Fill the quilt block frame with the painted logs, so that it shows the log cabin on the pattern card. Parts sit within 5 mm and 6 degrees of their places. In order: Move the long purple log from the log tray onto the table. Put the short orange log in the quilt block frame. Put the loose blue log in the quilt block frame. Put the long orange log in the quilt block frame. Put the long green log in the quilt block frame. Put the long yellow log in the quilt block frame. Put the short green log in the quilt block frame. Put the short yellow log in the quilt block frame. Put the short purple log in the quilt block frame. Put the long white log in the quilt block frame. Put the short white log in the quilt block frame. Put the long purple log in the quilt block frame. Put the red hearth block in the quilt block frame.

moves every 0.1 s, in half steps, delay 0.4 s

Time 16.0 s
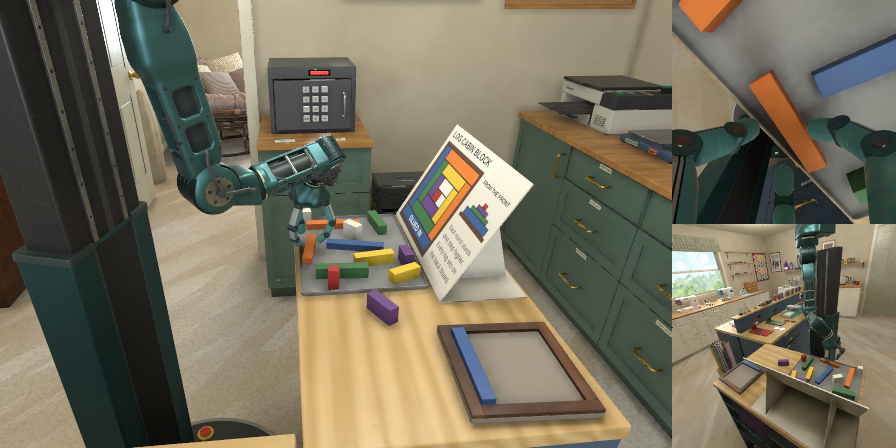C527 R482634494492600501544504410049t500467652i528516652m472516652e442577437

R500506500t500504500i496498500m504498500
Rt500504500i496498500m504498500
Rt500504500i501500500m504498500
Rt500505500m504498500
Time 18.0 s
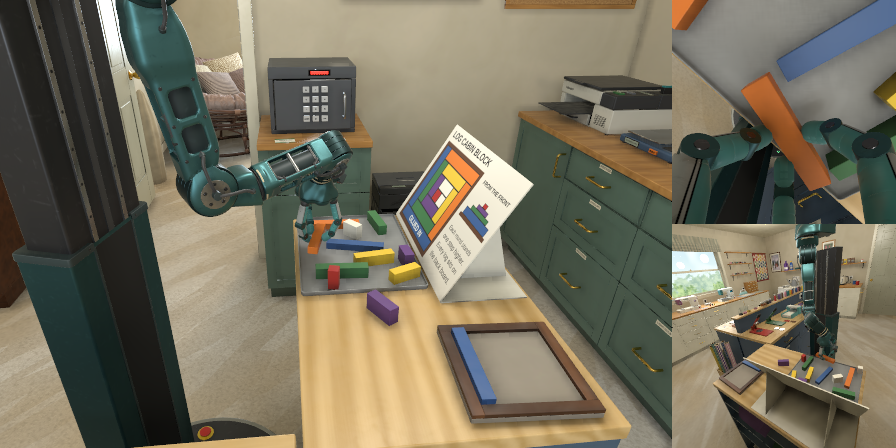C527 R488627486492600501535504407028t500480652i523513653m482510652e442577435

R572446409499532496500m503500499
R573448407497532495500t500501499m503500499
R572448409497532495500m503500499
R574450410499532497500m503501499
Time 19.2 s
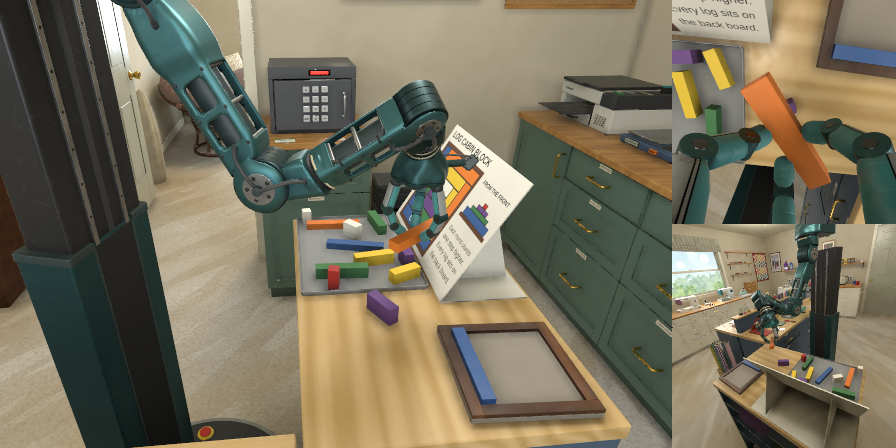C527 R536593427499600504463504407029t500480652i523513653m482510652e471568421

R575458406500534500500m503501499
R573462406500534500500m503500499
R573466407501532498500m503500499
R565474420499528497500m503500499
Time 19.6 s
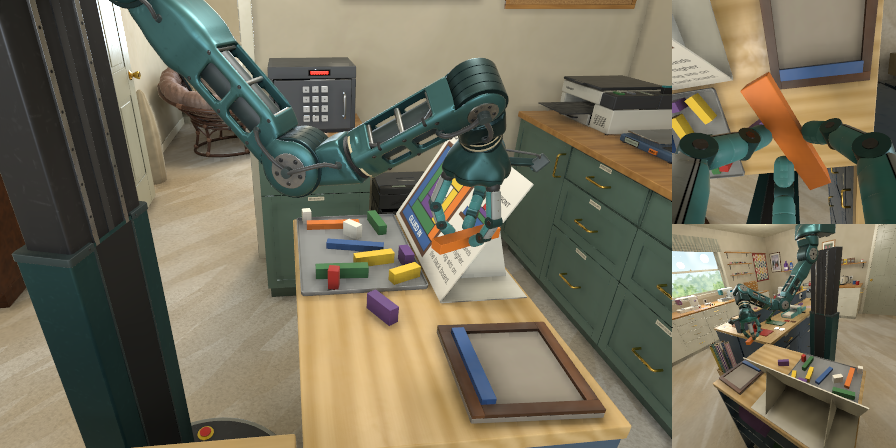C527 R552583406498600506441503419029t500480652i523513653m482510652e485556410

R553484437499524497500i493497498m503501499
R534498458499516497500m503501499
R520506477499508497500m503501499
R509508492m503500499
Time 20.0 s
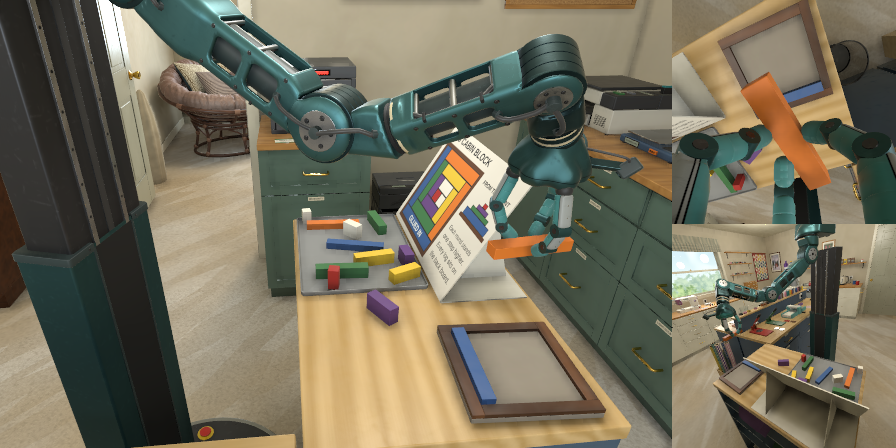C527 R568575386498600507423503436029t500480652i523513653m482510652e497539399

Rt500501500m503500499
Rm503500499
Rm503500499
Rm503501499
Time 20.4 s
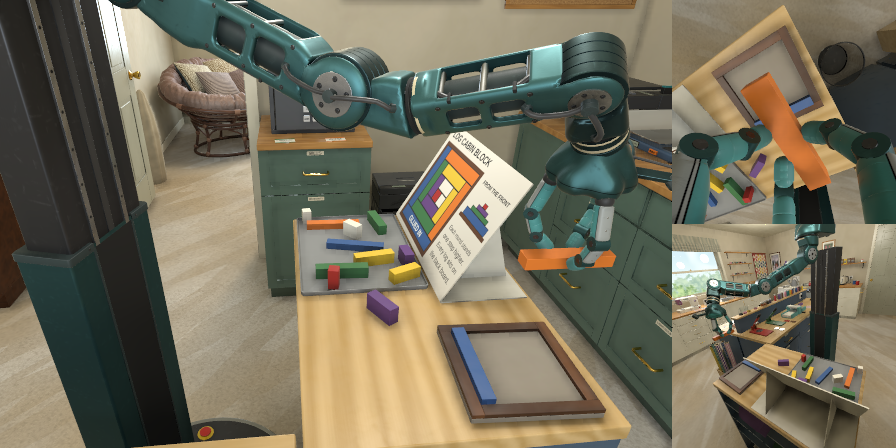C527 R575575378499600507417503445029t500480652i523513653m482510652e502526393

R500504500m503501499
R500514500m503501499e500514500
R500526500m503501499e500526500
R500534500m503501499e500536500
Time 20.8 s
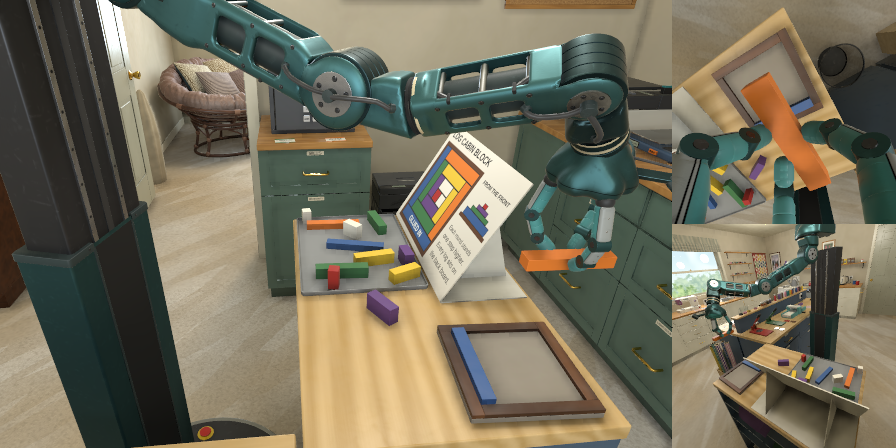C527 R575575378500600507417504444029t500479652i523513653m482510652e502526394

R500540500m503501499e500540500
R500550500m503501499e500542500
R500548500m503501500e500540500
R500538500m503501500e500538500
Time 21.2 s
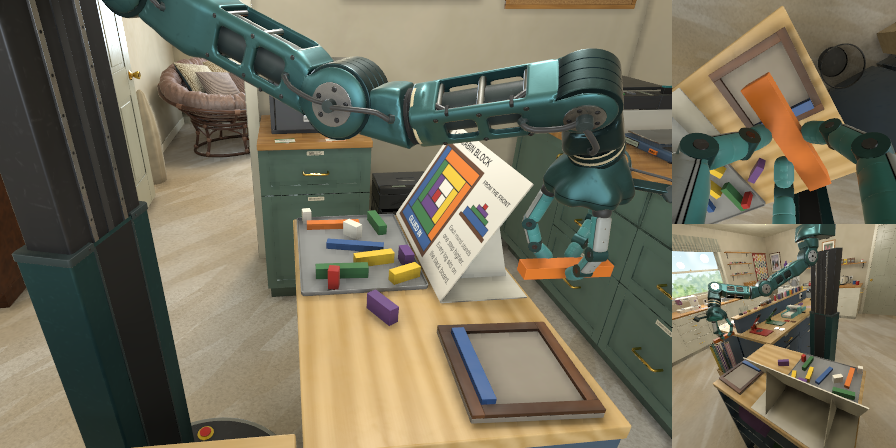C527 R575579378500600507417504444029t500479652i523513653m482510652e502529394

R500536500m503500500e500538500
R500536500m503500499e500538500
R500538500m503500499e500538500
R500536500m503500499e500538500
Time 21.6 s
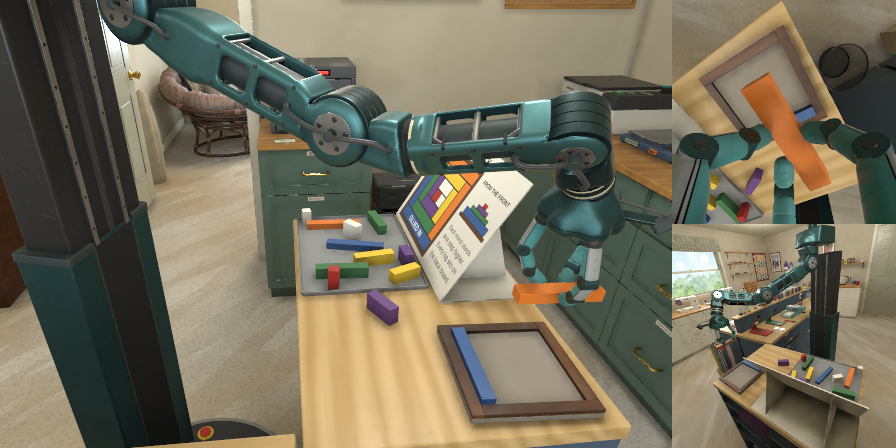C527 R575590378500600507417504444029t500479652i523513653m482511652e502538394

R500536500m503501499e500538500
R500540500m503501499e500540500
R500538500m503501499e500540500
R500540500m503501499e500540500
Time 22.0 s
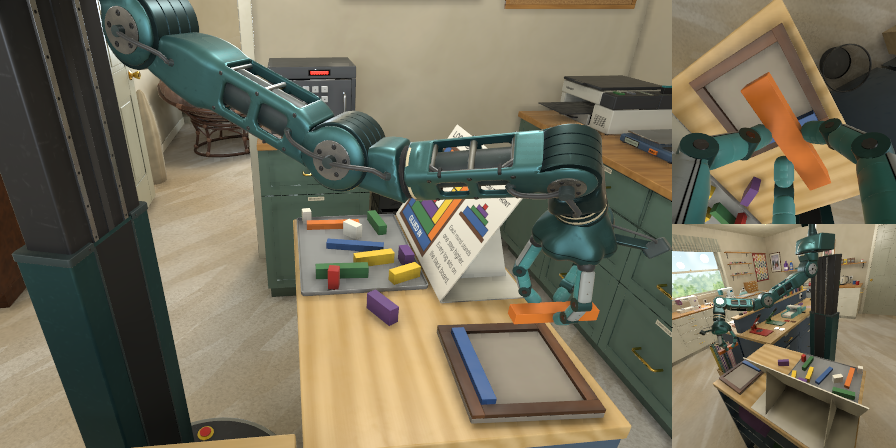C527 R575598378500600507417504444029t500479652i523513653m482510652e502547394

R500538500m503501499e500538500
R500540500m503501499e500538500
R500538500m503501499e500540500
R500538500m503501499e500542500
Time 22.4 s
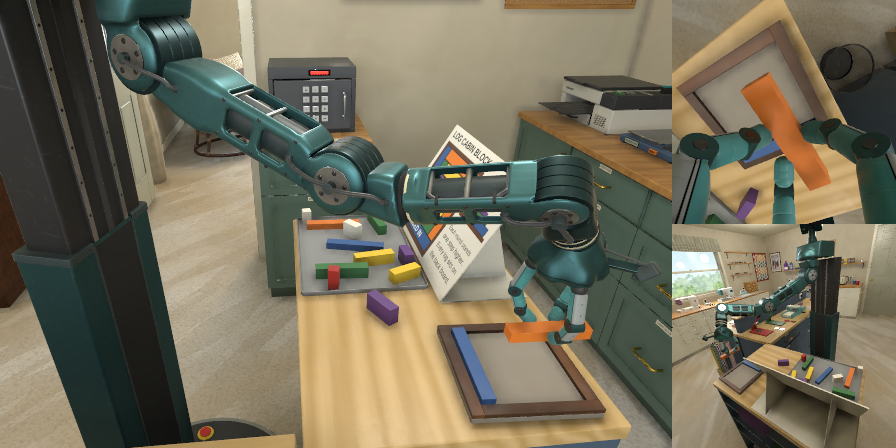C527 R575607378500600507417504444029t500479652i523513653m482510652e502555394

R500540500m503501499e500542500
R500540500m503501499e500540500
R500540500m503501499e500540500
R500540500m503501500e500540500
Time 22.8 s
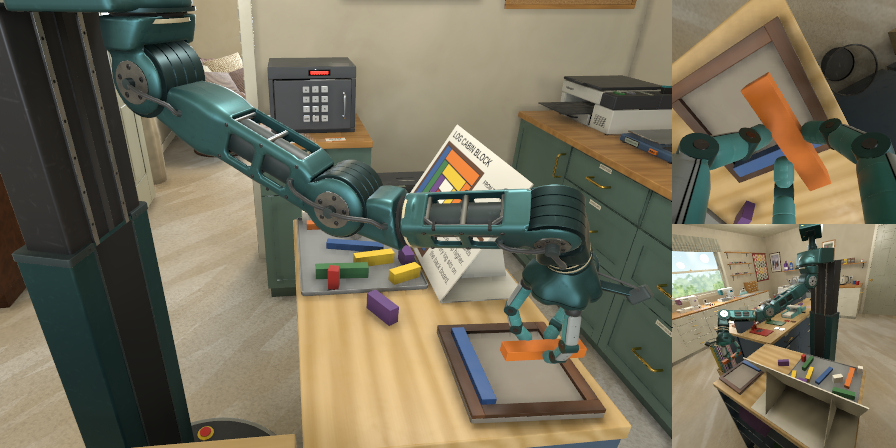C527 R575615378500600507417504444029t500479652i523513653m482510652e502564394

R500536500m503501500e500540500
R500530500m503500500e502540501
R500520500m503500499e502530501
R500510500m503500499
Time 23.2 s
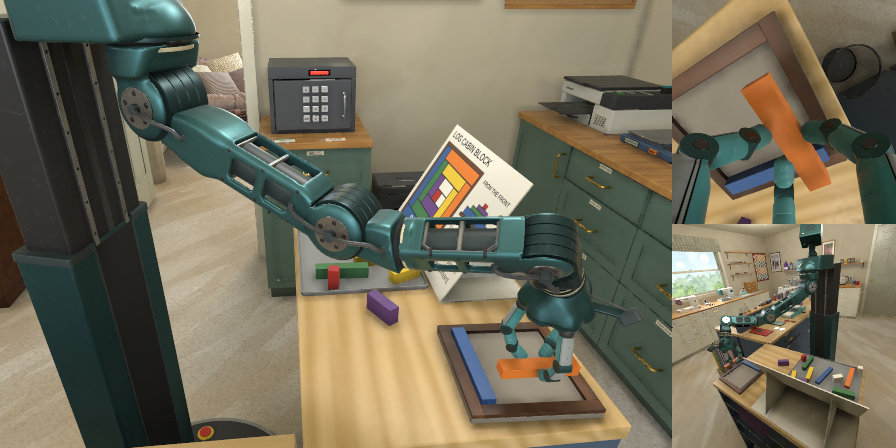C527 R575624378500600507417504444029t500479652i523513653m482510651e502573394

Rm503500499
Rm503501499
Rm503501499
Rm503501499
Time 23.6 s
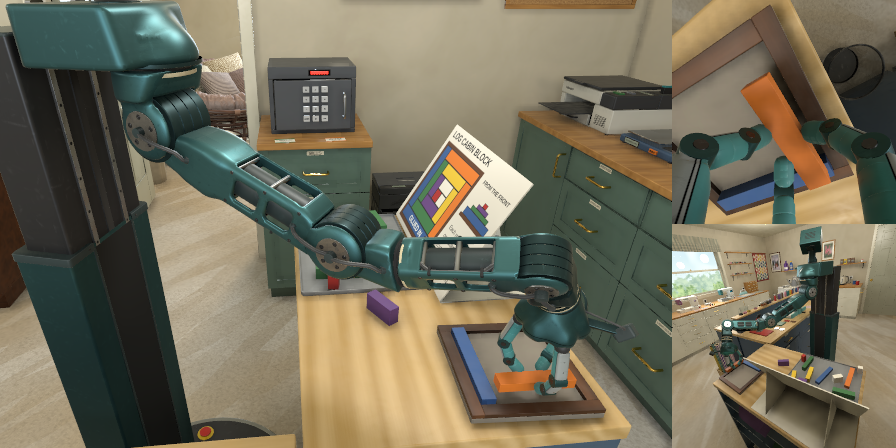C527 R575630378500600507417504444029t500479652i523513653m482510652e502581393

Rm503501499
R500502500497502501500m503501499
R502502501493504502500m503501499
R502504501m503501499
R502504501m503501499
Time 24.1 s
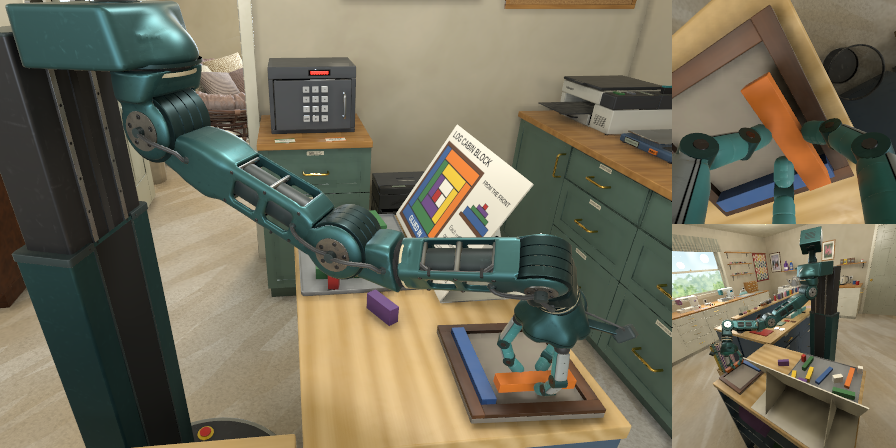C527 R575630378500600507417504444029t500479652i523513653m482510652e502581393

R500508500m503501499
R500512500m503501499
R500518500m503501499
R500518500m503501500
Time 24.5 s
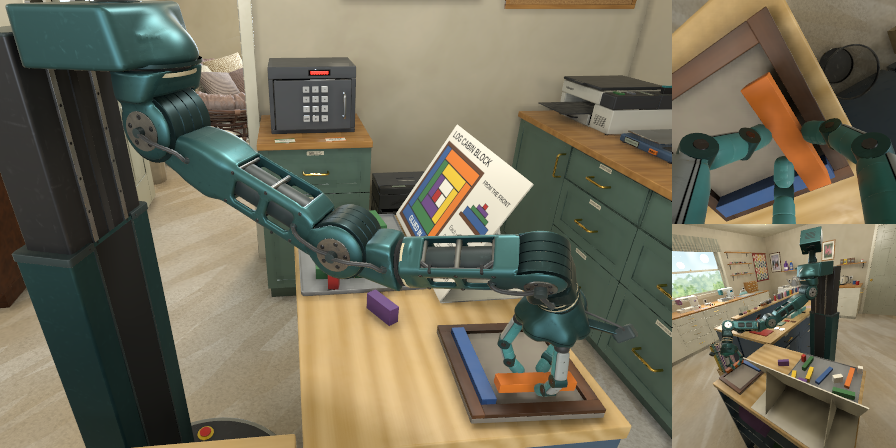C527 R575631378499600504416501446029t500479652i523513653m482510652e502582395

R498518499m503501500
R496516499m503500500
R499510497t500501500i497498499m501500500
R499506497t500499500i501500500m500500499
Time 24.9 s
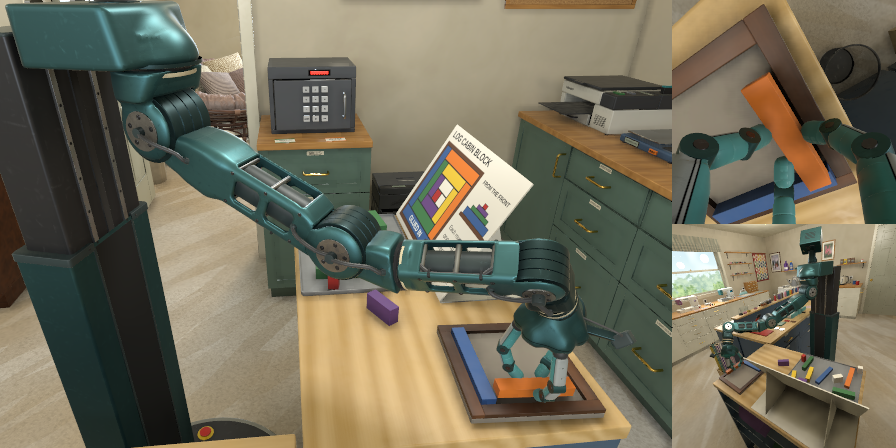C527 R575634378499600504416501446029t500479652i523513653m482510651e502582395

Rm499501499
Rt500498500i502501500m498501500
R500500500t500497500i502501500m497501500
R500498500t500496500i504502500m497502500
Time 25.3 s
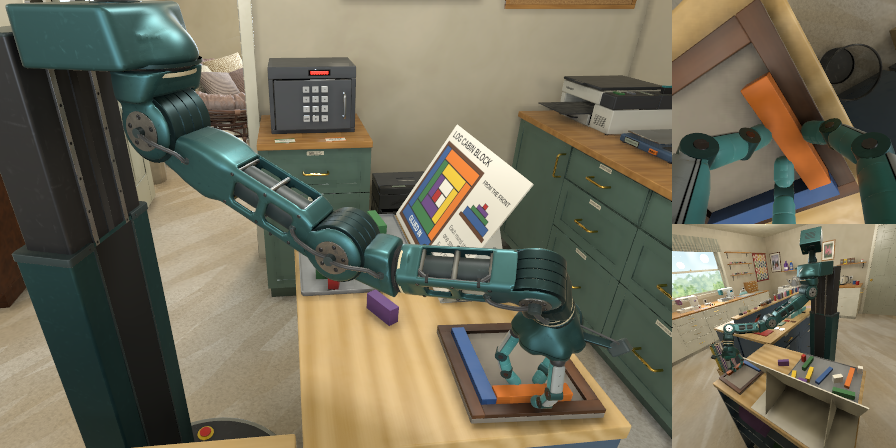C527 R575637377499600504416501446029t500479652i523513653m482511652e501583395

R500496500t500490500i508505500m492505500
Ri506503500
Ri502501500m494503501
Ri499499500
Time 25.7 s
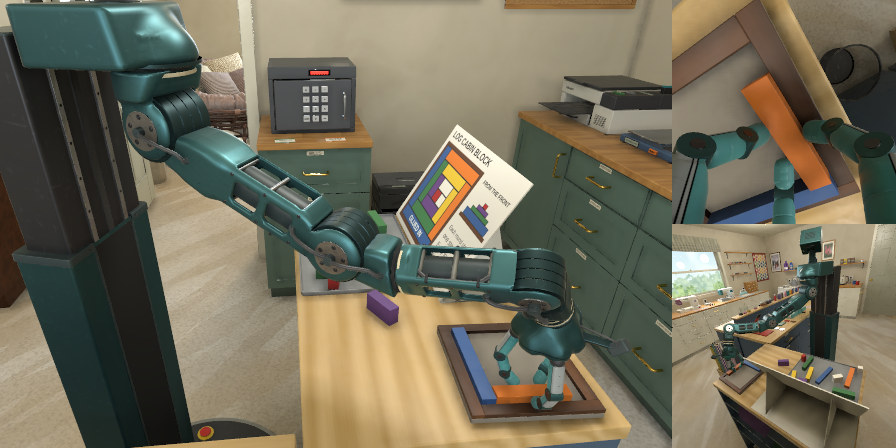C527 R575637377499600504416501446034t500477652i524514653m480512652e501583394

hold
R500488500
R499468502
R490460518500496500500
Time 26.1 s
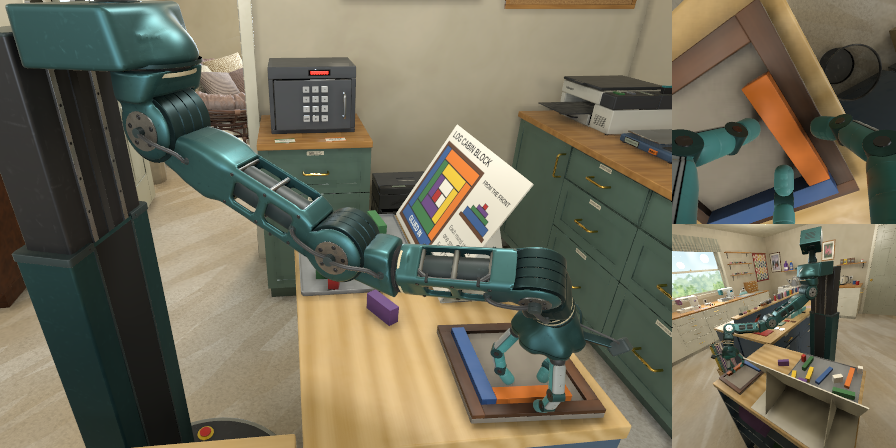C527 R575636377499600504416501446050t500467652i530517653m472516652e501583394

R477464541498492499500
R462472568499486497500
R451476591501482496500
R441480607499478496500
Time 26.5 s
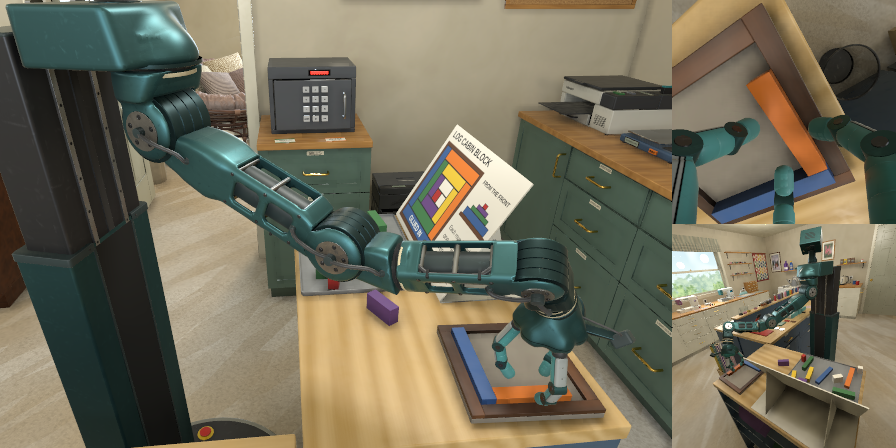C527 R575632378499600504416501446049t500467652i529517653m472516653e501583394

R436484612498476493500
R435488614499476489500
R435490616498476485500
R435494616498476485500
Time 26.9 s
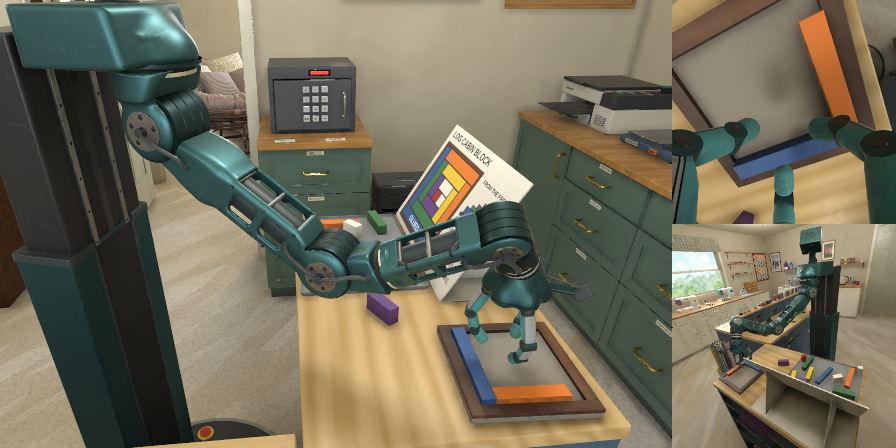C527 R566625394502600503423503436049t500467652i529517653m472516653e497596402

R435496616500476487500
R434496618501476490500
R436498618502476492500
R436500616504476495500
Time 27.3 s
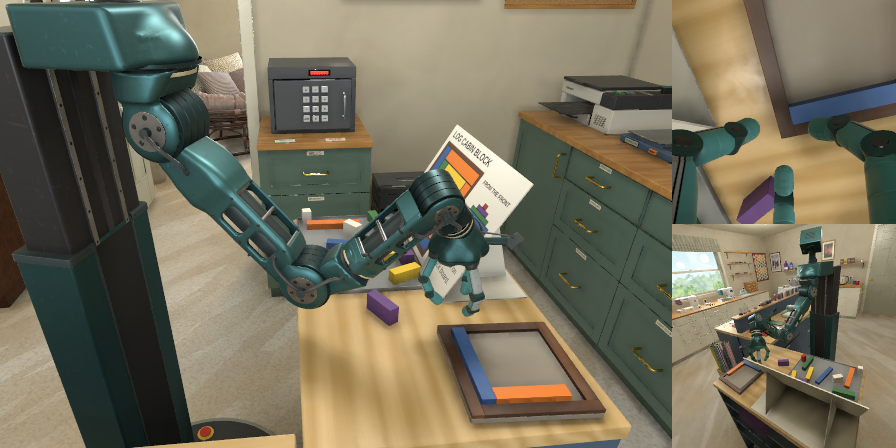C527 R552623419513599501436509423049t500467652i529517653m472516653e487610414

R436502616503476497500
R437504614501476498500
R437504614501476498500
R437508614502476501500
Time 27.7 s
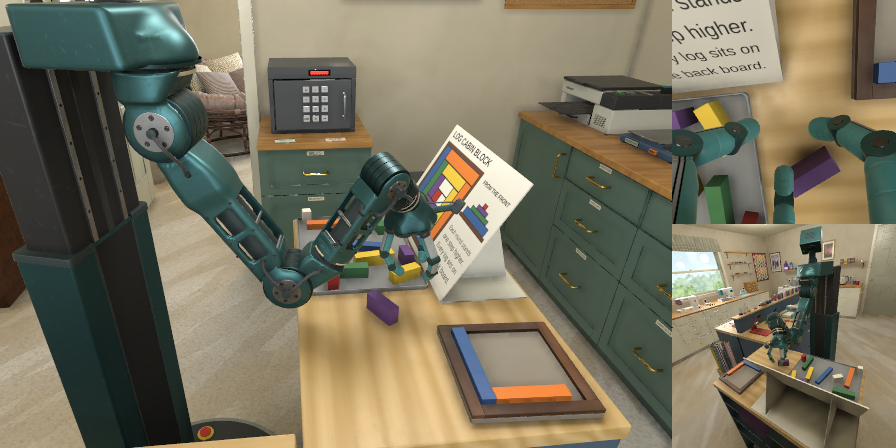C527 R537622444520598504452514413049t500467652i529517653m472516653e478619426

R437512614501478503500
R441514607495478509500
R446518598489480515500
R462524576489484515500
